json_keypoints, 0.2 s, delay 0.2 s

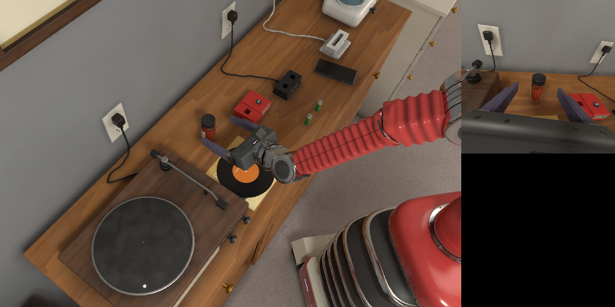R 637 -377 91, 53 -74 -42, -82 -58 0, 104. Camera 751 237 1016, -12 -50 -86, -99 16 4
{"arm": {"points": [574.0, -288.4, 141.4, 687.7, -341.6, 91.6, 586.9, -413.0, 91.3]}}

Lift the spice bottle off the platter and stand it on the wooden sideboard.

{"arm": {"points": [552.5, -256.6, 190.1, 675.2, -303.9, 139.7, 554.0, -388.0, 139.4]}}
